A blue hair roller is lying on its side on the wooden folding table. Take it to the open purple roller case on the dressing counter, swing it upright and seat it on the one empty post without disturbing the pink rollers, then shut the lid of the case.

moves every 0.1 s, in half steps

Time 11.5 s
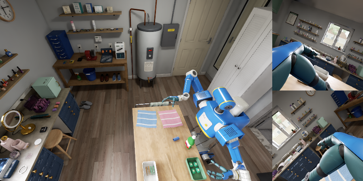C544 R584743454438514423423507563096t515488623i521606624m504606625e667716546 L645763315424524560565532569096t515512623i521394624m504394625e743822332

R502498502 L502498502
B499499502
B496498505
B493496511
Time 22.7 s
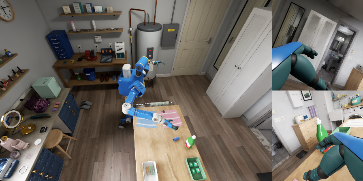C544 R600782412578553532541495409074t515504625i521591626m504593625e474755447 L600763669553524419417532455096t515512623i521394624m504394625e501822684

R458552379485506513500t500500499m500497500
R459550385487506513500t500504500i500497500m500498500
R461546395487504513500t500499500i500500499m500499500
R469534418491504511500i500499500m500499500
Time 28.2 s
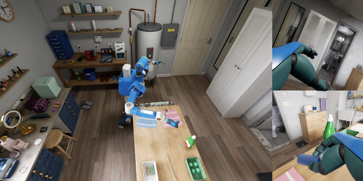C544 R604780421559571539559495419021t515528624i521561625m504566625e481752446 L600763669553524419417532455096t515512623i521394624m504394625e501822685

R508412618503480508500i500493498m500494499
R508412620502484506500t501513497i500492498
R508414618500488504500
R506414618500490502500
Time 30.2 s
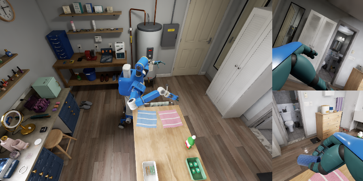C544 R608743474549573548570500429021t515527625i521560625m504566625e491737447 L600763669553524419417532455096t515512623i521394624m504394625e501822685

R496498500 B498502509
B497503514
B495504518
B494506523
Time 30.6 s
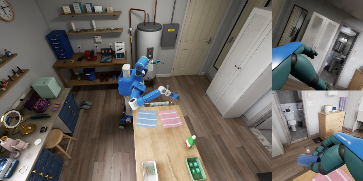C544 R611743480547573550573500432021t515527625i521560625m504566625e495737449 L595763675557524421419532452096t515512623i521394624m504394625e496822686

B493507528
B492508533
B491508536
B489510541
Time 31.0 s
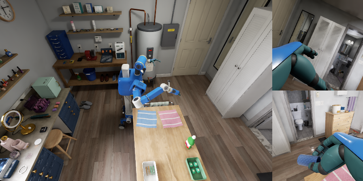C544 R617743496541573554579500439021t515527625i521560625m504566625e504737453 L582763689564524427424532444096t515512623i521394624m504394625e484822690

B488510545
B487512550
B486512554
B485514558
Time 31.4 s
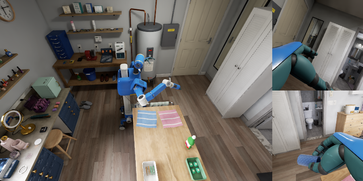C544 R624743521533573559587500451021t515527625i521560625m504566625e517737461 L561763706574524437433532433096t515512623i521394624m504394625e464822693

B484514561
B483515565
B483515568
B482516571
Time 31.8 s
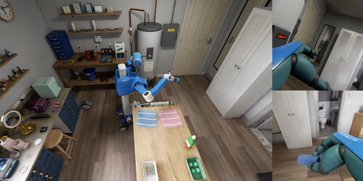C544 R627743554521573565595500469021t515527625i521560625m504566625e533737474 L530763724584524452447532422096t515512623i521394624m504394625e439822692

B481517575
B480517576
B479518579
B478518581
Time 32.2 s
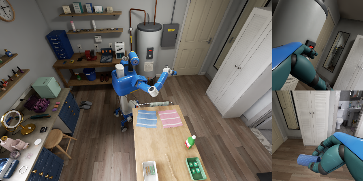C544 R622743592506573568600500491021t515527625i521560625m504566625e548737494 L490763737593524472465532412096t515512623i521394624m504394625e408822686

B478519585
B478519586
B477520588
B477520588
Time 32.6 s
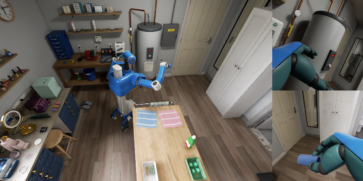C544 R607743633489573567599500516021t515527625i521560625m504566625e560737519 L443763740597524496488532406096t515512623i521394624m504394625e377822671

B476520590
B476520590
B476520591
B476520592
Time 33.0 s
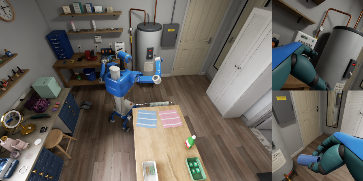C544 R580743670472573562591500541021t515527625i521560625m504566625e565737548 L395763731595524521513532406096t515512623i521394624m504394625e349822648

B475521593
B476521591
B476520591
B476520592
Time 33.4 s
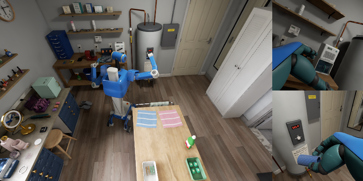C544 R545743700457573553577500563021t515527625i521560625m504566625e562737577 L350763710586524545537532413096t515512623i521394624m504394625e328822617

B476520590
B477520589
B477519587
B477519586
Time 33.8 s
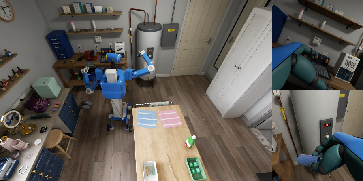C544 R505743718445573540559500581021t515527625i521560625m504566625e552737604 L313763679572524565558532425096t515512623i521394624m504394625e315822583

B477519585
B478519583
B479518581
B480518578
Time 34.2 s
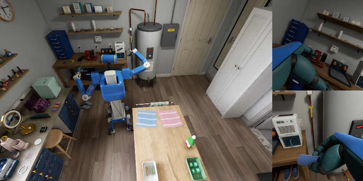C544 R464743726437573526539500592021t515527625i521560625m504566625e537737626 L287763643554524580574532441096t515512623i521394624m504394625e312822549

B481517575
B481516572
B482515569
B483515565
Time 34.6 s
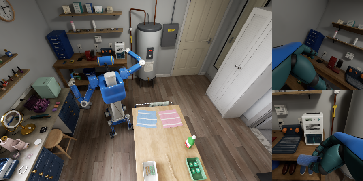C544 R429743724433573513519500598021t515527625i521560625m504566625e520737642 L273763607537524590584532457096t515512623i521394624m504394625e316822520

B484515562
B485514558
B487512554
B487511551
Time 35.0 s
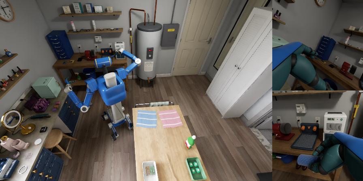C544 R401743718432573502503500600021t515527625i521560625m504566625e503737652 L266763577522524595590532471096t515512623i521394624m504394625e323822498

B488510546
B489510542
B491509537
B492508533
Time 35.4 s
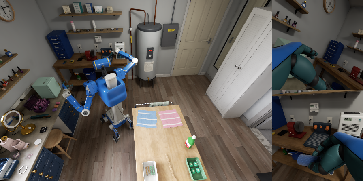C544 R382743711432573494491500600021t515527625i521560625m504566625e491737658 L265763555510524597593532482096t515512623i521394624m504394625e331822482

B493507528
B494506524
B495504519
B496503514
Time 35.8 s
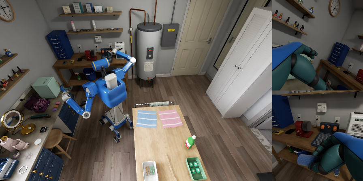C544 R372743706433573490484500599021t515527625i521560625m504566625e483737660 L265763542504524597594532488096t515512623i521394624m504394625e336822473

B498502510
hold
B501503505
B503509511
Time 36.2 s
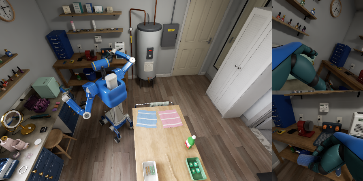C544 R369743705433573488482500598021t515527625i521560625m504566625e481737661 L265762539502524597594532490096t515512623i521394624m504394625e338822471

B507518522
B511528534
B513536544
B515543553
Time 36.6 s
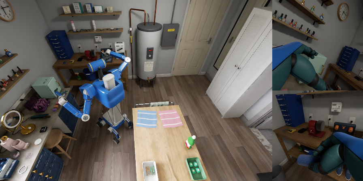C544 R342743695434573481472500596021t515527625i521560625m504566625e461737663 L255762520492524597595532500096t515512623i521394624m504394625e335822461

Rt499510497i500495498m500496499 B517550563
B520556570
B521560576
B521563580
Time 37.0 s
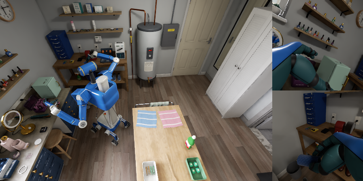C544 R292743667440573468453500588021t514527624i521560625m504566625e417737660 L243763478472524593593532519096t515512623i521394624m504394625e333822438

B521566583
Rt502511497m500495498 B522567583
Rt502512497i499494498m500494498 B522568584
Rt502510498i499496499m500495499 B522566582
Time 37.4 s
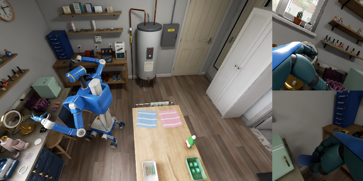C544 R242743623449573455434500575021t515528624i521560625m504566625e367737646 L240763427451524584586532540096t515512623i521394624m504394625e337822410

Rt501509498 B521563579
B520558574
B518553568
Rm501495498 B516546558
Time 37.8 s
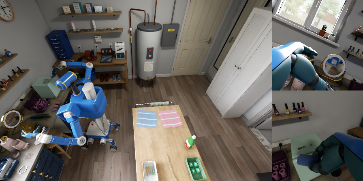C544 R209743575460574446420500560021t515527624i521560625m504566626e325737624 L247763384435524572576532557096t515512623i521394624m504394625e347822387

B514539549
B511532540
B508523530
B506514519
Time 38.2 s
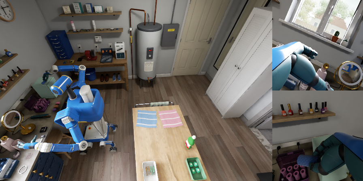C544 R197743548465574442414500551021t515527624i521560625m505566625e304738607 L255763362428524565569532565096t515512623i521394624m504394625e354822375

hold
hold
hold
hold
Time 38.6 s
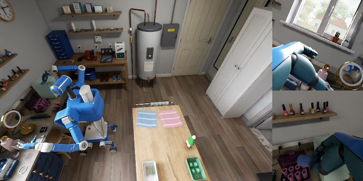C544 R196743549466573441414500550021t515527624i521560625m505566625e301738605 L255762363427524564568532565096t515512623i521394624m504394625e355822374

hold
hold
hold
hold
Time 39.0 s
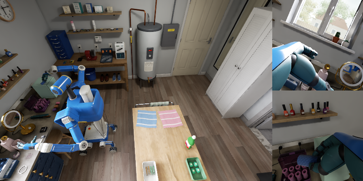C544 R196743548466573441414500550021t515527624i521560625m505566625e301737605 L255763362427524564568532565096t515512623i521394624m504394625e355822374

hold
hold
hold
Re494510502
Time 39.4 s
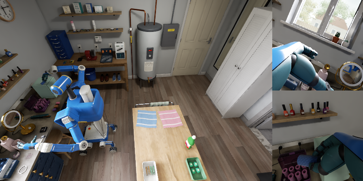C544 R196743548466573441414500550021t515527624i521560625m505566625e301737605 L255763362427524564568532565096t515512623i521394624m504394625e355822374

hold
Re490518505
Re490518505
Re486522505
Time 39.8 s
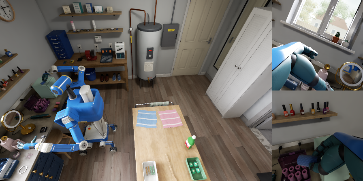C544 R196743548466573441414500550021t515527624i521560625m505566625e300740606 L255763362427524564568532565096t515512623i521394624m504394625e355822374

Re484522503
Re480528504
Re478532504
Re474540504
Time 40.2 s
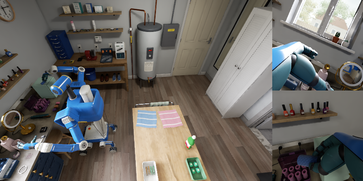C544 R196743548466573441414500550021t515527624i521560625m505566625e296745607 L255763362427524564568532565096t515512623i521394624m504394625e355822374

Re470544502
Rt502509498m500495498e464548499
Re460556497
R502500494504498502500e457552493
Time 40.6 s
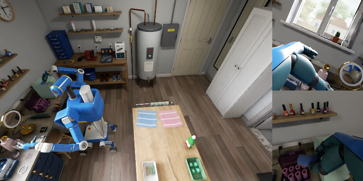C544 R196743548466573441413500550021t516527624i521560625m504565625e290754607 L255763362427524564568532565096t515512623i521394624m504394625e355822374

R496510480512490503500
R491522459524480504500
R485534435539468507500e475468490
R481544417551460510500e454470482
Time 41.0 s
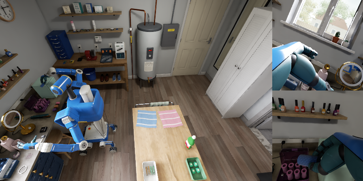C544 R194748540471582451407489536021t516527624i521560625m504565625e284755605 L255762362427524564568532565096t515512623i521394624m504394625e355822373

R478554405557454511500t500511497m500495498e425496470
R476560398561450511500t500512497i500494498e402520458
R476562396563448511500t500511497i500495498
R474562400565448511500t500509498i500496499
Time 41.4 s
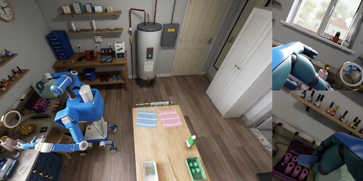C544 R189761522477595479403476497021t515527624i521560625m504565625e268756598 L255763362427524564568532565096t515512623i521394624m504394625e355822374

R470564406563448511500
R467566412563448511500
R461570419563448513500
R460572427563450513500t501511497i500495498
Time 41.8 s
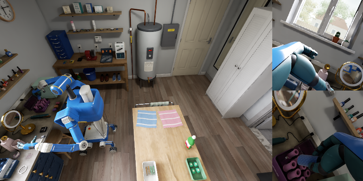C544 R181774507472595512413480455021t515527624i521560625m504565625e251760586 L255763362427524564568532565096t515512623i521394624m504394625e355822374

R458572433561450511500t501512497i500494498
R459568441557454509500t501513497m500494498
R464564453547460508500i499494498
R473556466535470507500e477504468
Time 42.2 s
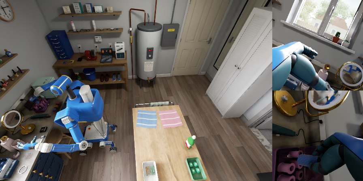C544 R173787497460585534431497428020t515527624i521560625m504565625e241762574 L255763362427524564568532565096t515512623i521394624m504394625e355822374

R484550481521482506500t500511497i499495498e489492483
R489544491512490503500t500509498i500497499m501495498e493482491
R494546498e498488498
R494546500
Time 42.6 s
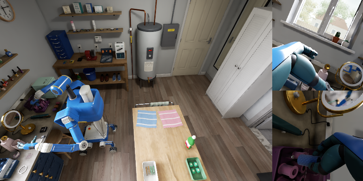C544 R170796495457581539435502424021t515527624i521560625m504565625e239760572 L255763362427524564568532565096t515512623i521394624m504394625e355822374

R496546502
R498534500e500506500
R500520502
hold
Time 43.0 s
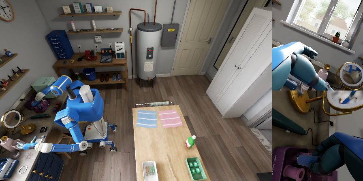C544 R170802495457582538435502424021t515527624i521560625m504565625e239761572 L255763362427524564568532565096t515512623i521394624m504394625e355822373

hold
hold
R502500500500500502500
R502504498
R502510498
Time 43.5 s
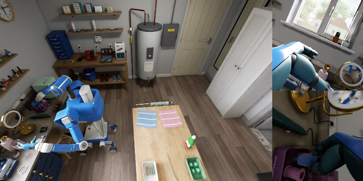C544 R170803495456581539435501424021t515527624i521560625m504565625e239762571 L255763362427524564568532565096t515512623i521394624m504394625e355822374

R502512500
R502516502498500500500
R502520502
R502526502e500498500
